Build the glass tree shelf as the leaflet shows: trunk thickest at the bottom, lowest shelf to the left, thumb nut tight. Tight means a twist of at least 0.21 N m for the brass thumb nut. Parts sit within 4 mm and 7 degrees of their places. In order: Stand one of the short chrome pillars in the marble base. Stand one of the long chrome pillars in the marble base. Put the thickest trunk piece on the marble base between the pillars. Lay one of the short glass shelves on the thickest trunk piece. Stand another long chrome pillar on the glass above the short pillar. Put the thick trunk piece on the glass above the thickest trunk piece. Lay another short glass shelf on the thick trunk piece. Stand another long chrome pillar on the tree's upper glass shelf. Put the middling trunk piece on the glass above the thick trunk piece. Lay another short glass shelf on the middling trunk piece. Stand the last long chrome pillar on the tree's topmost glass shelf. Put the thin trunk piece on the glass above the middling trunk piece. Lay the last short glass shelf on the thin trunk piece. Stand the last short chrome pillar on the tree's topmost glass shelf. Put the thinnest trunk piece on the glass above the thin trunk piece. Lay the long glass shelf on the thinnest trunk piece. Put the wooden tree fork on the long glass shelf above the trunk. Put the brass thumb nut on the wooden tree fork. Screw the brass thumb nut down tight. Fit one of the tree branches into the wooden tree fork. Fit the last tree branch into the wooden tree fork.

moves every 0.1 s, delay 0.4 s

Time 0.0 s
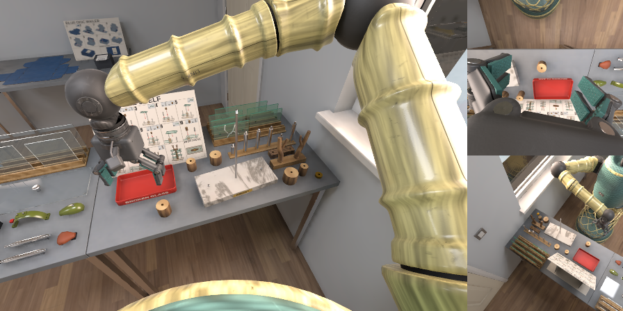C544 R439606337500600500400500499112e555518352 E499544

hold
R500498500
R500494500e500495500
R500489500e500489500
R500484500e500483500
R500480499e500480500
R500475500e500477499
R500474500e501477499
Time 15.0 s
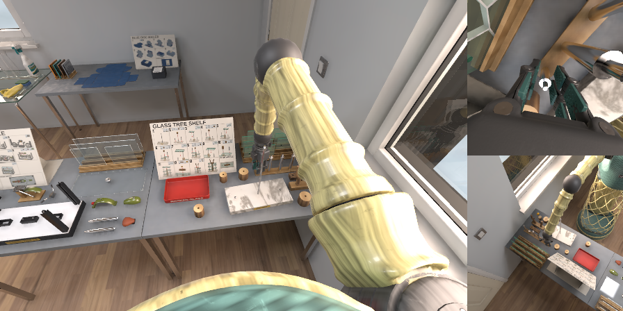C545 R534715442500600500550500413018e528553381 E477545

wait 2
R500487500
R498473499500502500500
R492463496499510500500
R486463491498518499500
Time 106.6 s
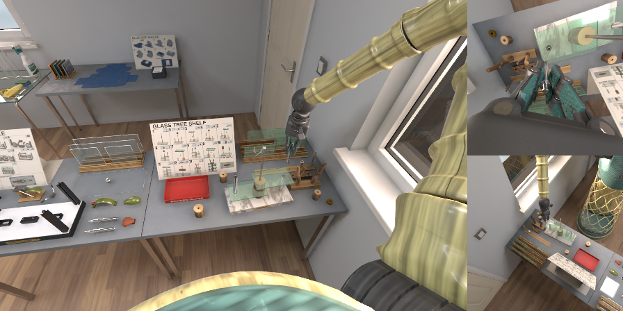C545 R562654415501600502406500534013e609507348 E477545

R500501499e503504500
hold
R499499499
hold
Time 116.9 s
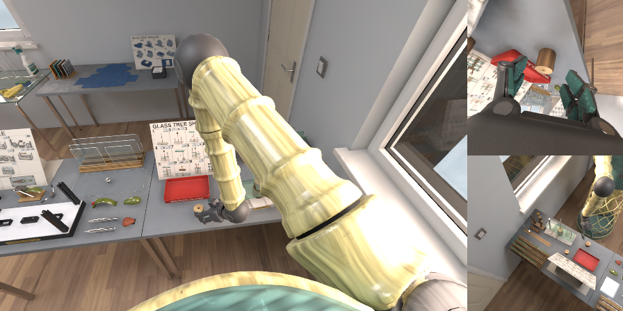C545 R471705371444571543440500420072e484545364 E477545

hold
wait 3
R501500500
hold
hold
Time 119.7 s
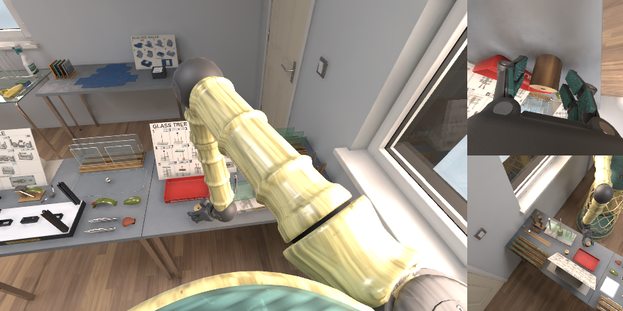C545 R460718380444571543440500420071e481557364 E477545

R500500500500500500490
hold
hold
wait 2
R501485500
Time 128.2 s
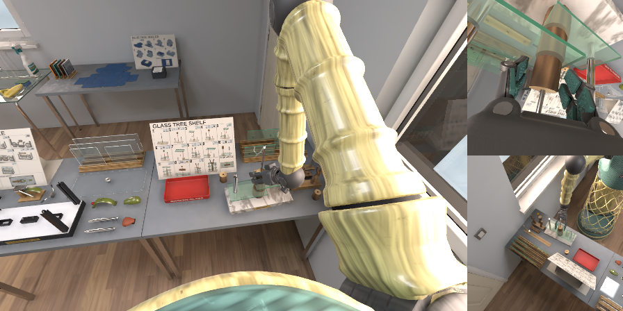C545 R531683403466571562412500453068e533522373 E477545

R518462481495497488500
R516466488493496484500
R516468494492495482500
R517469497492495482500
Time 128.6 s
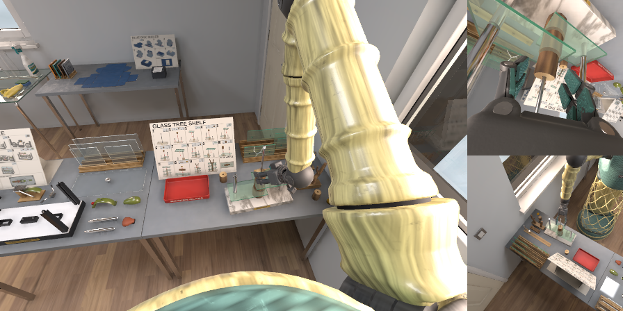C545 R536672395468573561412502452068e534514368 E477545

R519473503491495483500
R519477511490495483493
R520482522490495483500
R521487530490495483487
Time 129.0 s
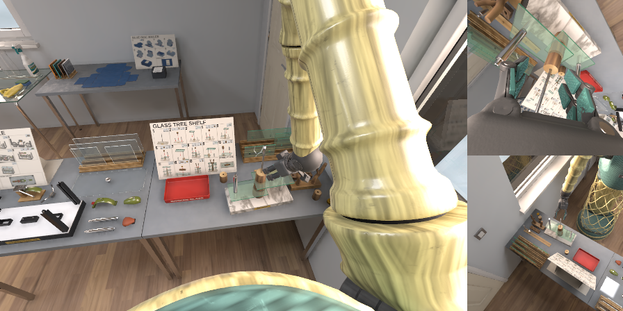C545 R544658390482584552418516445068e526494354 E477545

R521492539489495483500
R522495547489496484493
R523497552489496484500
R523499553489495485493
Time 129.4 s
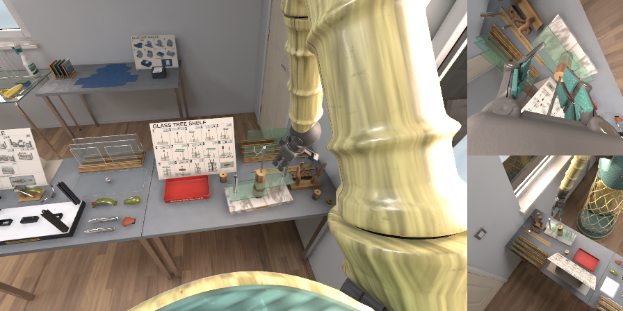C545 R552649396500592539428527436057e524483342 E477545

R521501553489494486500
R520502553489494486493
R519505552489492487500
R519510552490490488500
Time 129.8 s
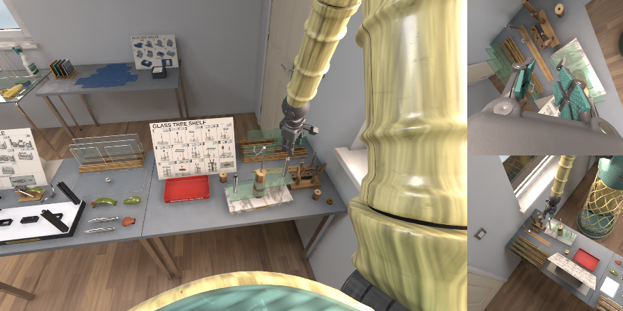C545 R561647416520595524439531427043e546483346 E477545

R519515551491488490500
R518518550491487492500
R516521549492485495500
R515525547492483497500e513550524
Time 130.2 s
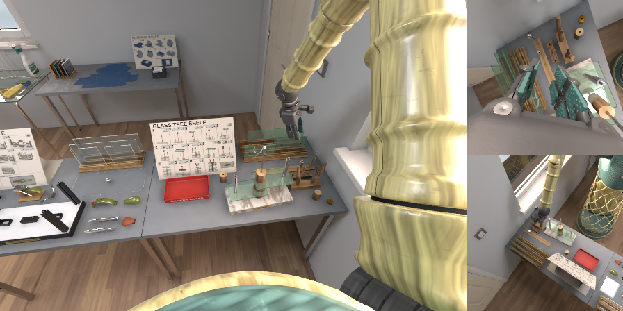C545 R571648438536593510453528416031e561497358 E477545

R514528544492482498500e513552522
R513529542493482499500e511552519
R512529540494482500500
R510528537494483501500
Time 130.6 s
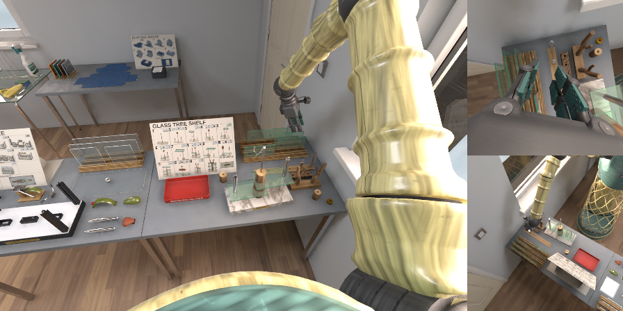C545 R578656459544590505473518405031e565517370 E477545

R508527531495486500500
R507527525497489500500
R503524516498492500500
R501520508
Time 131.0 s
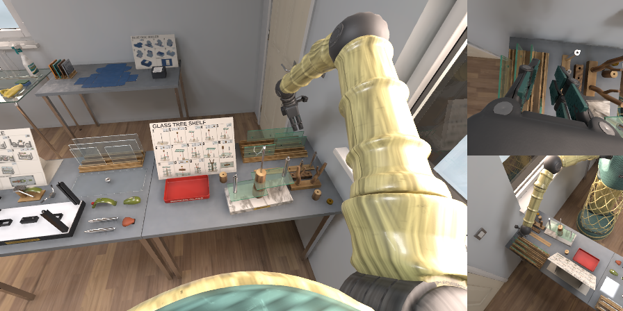C545 R584669477543590504498506400031e570540378 E477545

R499513503501498500500
R499507500
hold
R499500499
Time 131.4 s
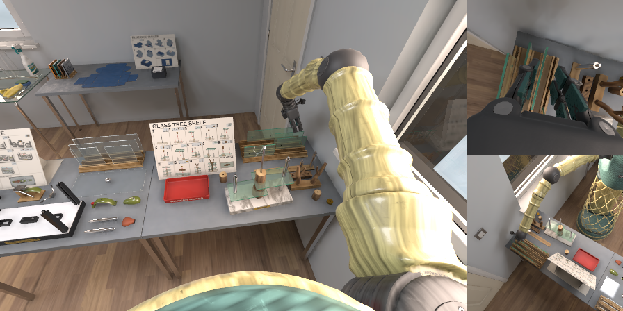C545 R587680486543590504512499401031e570559382 E477545

hold
hold
hold
hold
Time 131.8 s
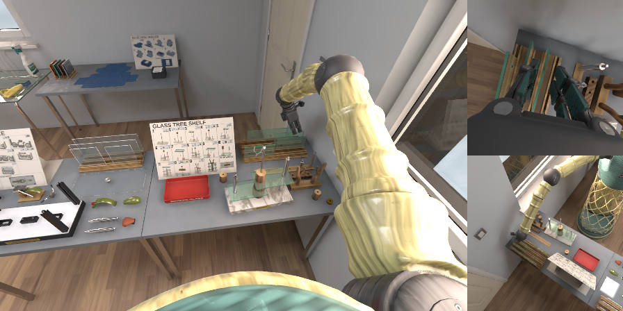C545 R587683486543590505513500401031e569563383 E477545

R499499499
R499498499
hold
hold
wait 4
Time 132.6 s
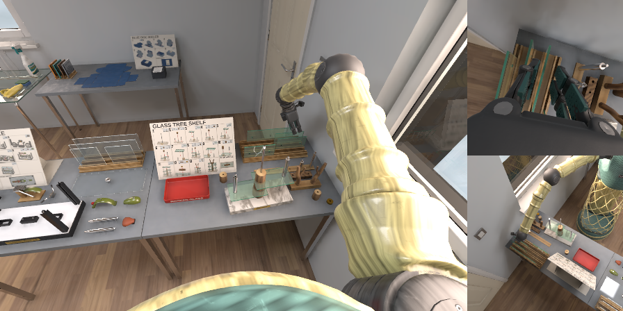C545 R587682486543590506513500401031e569562383 E477545

R499510499
R499520499
R499527500
R499528501
R499527499
R499524499
R499516500
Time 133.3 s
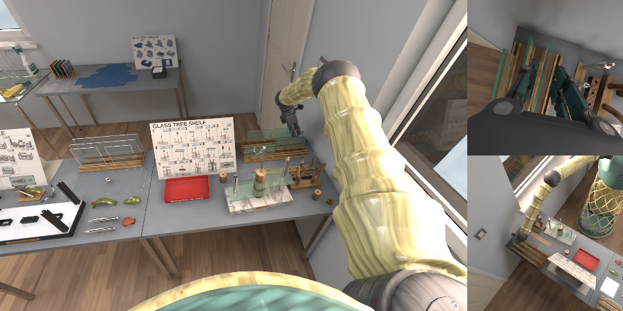C545 R587688486543590505513500401031e568566384 E477545

R499510499
hold
R500501499
hold
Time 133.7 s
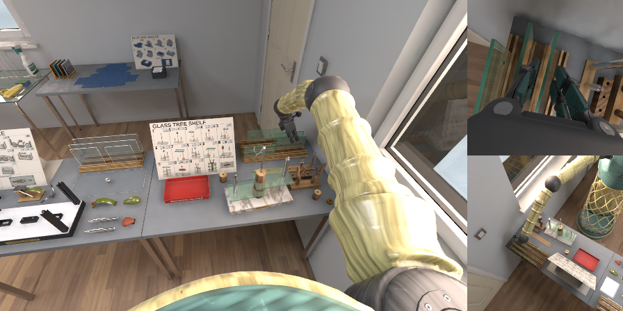C545 R587700486543590505513500401031e566576384 E477545

R500499499500500500469
hold
hold
hold
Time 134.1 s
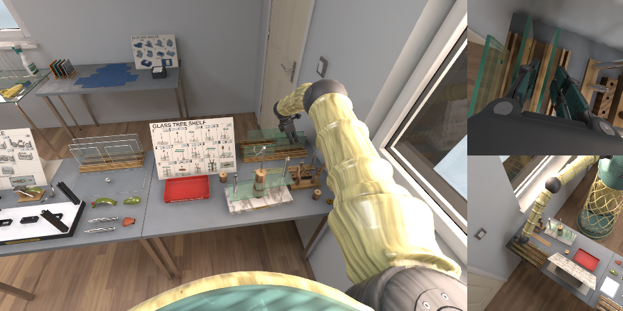C545 R587701486543590505513500401031e565579384 E477545

hold
hold
hold
hold
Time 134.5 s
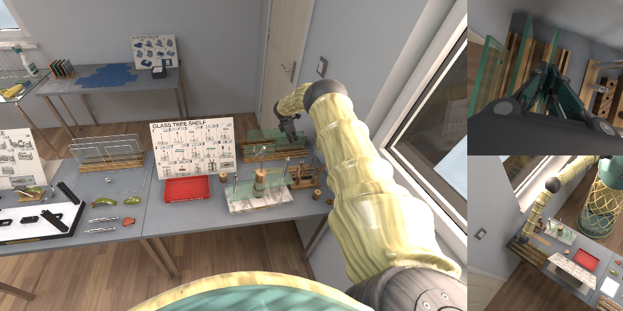C545 R587701486542590505513500401005e565579384 E477545

R499485500
R499469499e508472499
R498453497501500501500
R497446493503500503500
R493448487506500505500e525438489
R490455481508500507500e530437483
R489461477510499509500
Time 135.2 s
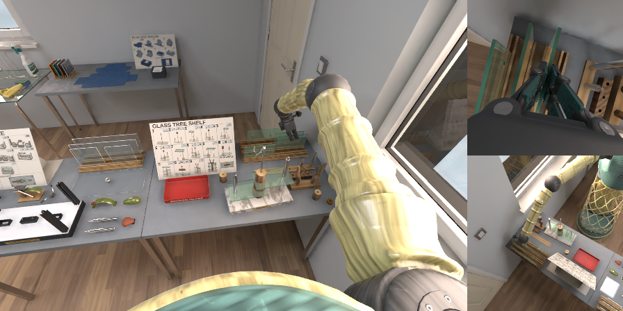C545 R587696486543590505513500401005e567573384 E477545

R487464473512499511500
R485465470513500511500
R484465469513500512500
R484467470512499511500
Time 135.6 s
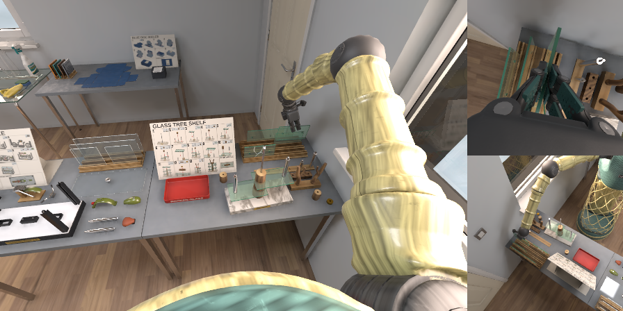C545 R584676481537592514513509401005e576548379 E477545

R486473474511499509500e492457479
R486478479510500507500e474462485
R486482482508500506500e451466490
R489486485506500504500e430474495
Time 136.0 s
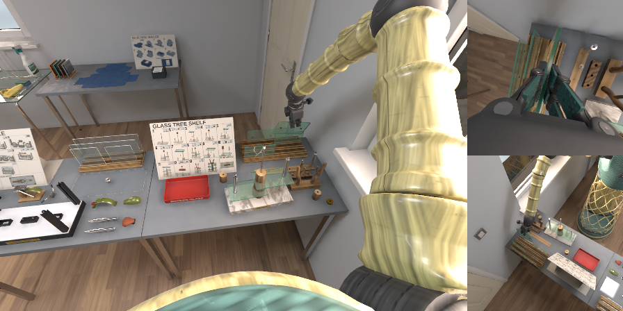C545 R579661470521592533511531406005e584521368 E477545

R491489487505500503500e422486499
R492490489505500502500e421494499
R492491489505500502500e431499498
R492491491505500502500e448501496
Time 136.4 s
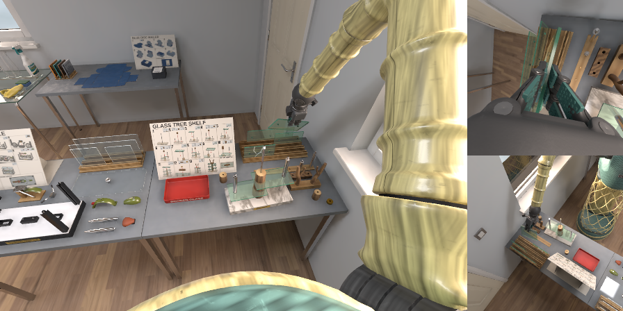C545 R573652460509588547508546412005e572504361 E477545

R493491491505500502500e462500495
R487488485508499503500e462498491
R479483477512499505500e457495486
R471480472516499506500e448498483
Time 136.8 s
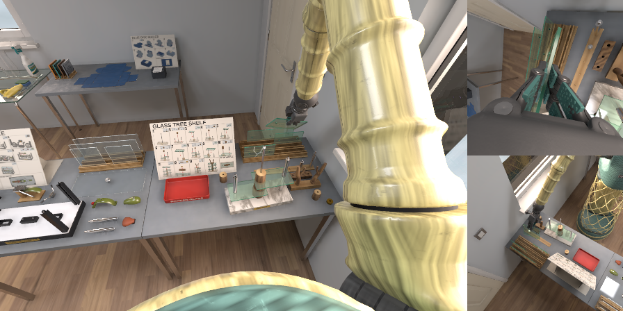C545 R569648455505584553506553416005e541500360 E477545

R467480470518499505500
R466482469518499505500
R464485470518499505500
R464487470518499505500e457511486
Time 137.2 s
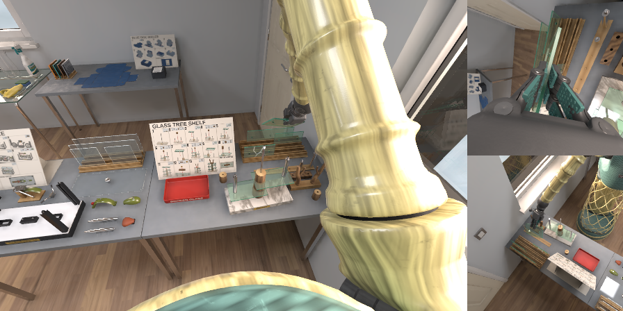C545 R563643449500577563504563423005e522499356 E477545

R463487469519499504500e476503489
R463488466519500503500e491498492
R465490462518502502500e502495496
R468493459517505501500e502498500
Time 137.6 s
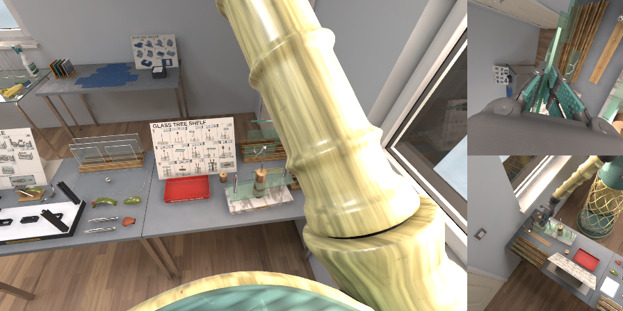C545 R549635436494558581499582442005e499501349 E477545

R471496456516508499500e501504504
R476500455515510497500e501510508
R481503456512511496500e500514511
R485504460510511496500e488519507
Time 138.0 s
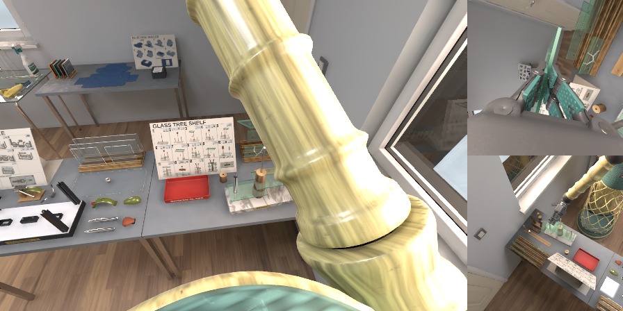C545 R534630422493533594496594467005e491501344 E477545

R487504466509510497500
R488506473507508498500
R491511482505506499500
R496512491503503500500
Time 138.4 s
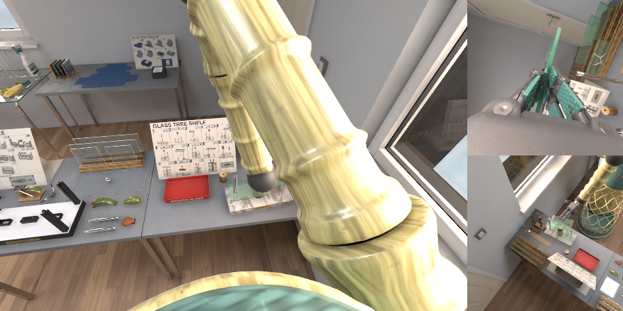C545 R524629403509512599497599488005e491504346 E477545

R499510497
R499506500
hold
hold
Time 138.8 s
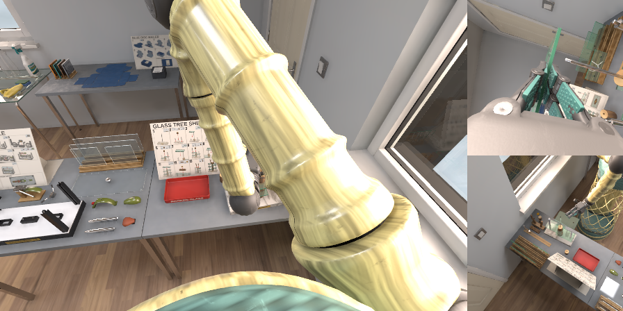C545 R520631391522501598500600499005e483513347 E477545

hold
hold
hold
R500499499
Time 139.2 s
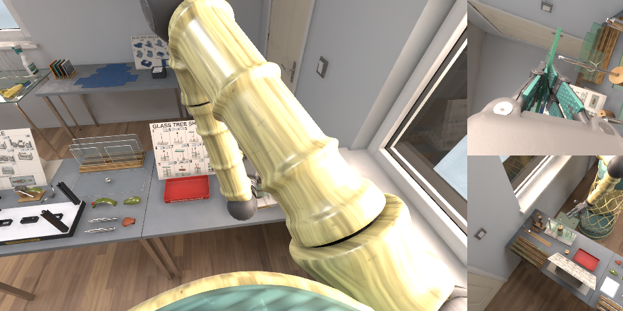C545 R519634390522500598500600500005e481517348 E477545

hold
hold
hold
hold
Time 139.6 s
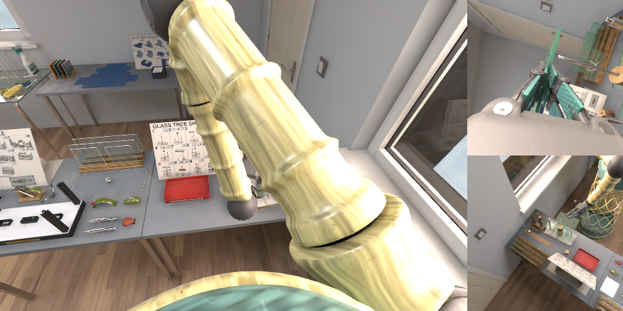C545 R519634390522501598500600499005e481517348 E477545

R500506500502500500500
R500513500
R500513500
R500508500501501500500
R500506499
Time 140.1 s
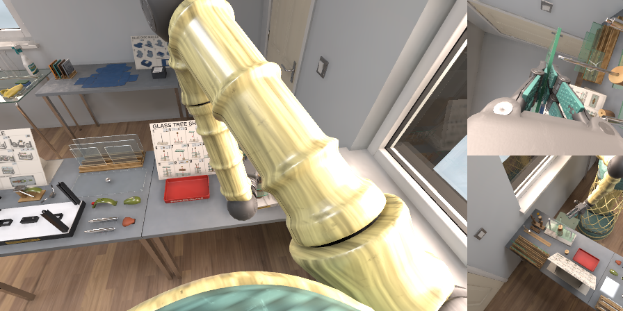C545 R519634390522500598500600500005e481517348 E477545

R500506499500500500500
R500504500
hold
hold
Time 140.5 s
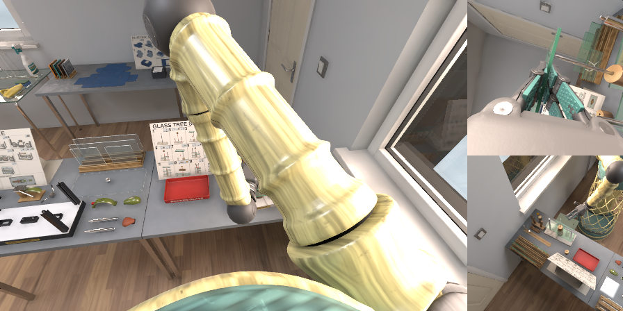C545 R519640390523499597500600501005e479523351 E477545

hold
R500500499e504502503
R501502500e503503503
R500502501e501503502
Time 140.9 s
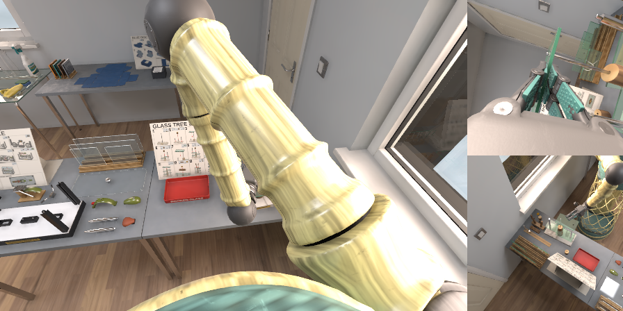C545 R519641390523499597500600501005e479525352 E477545

R498501500
R498500498
R500501498
R501501499
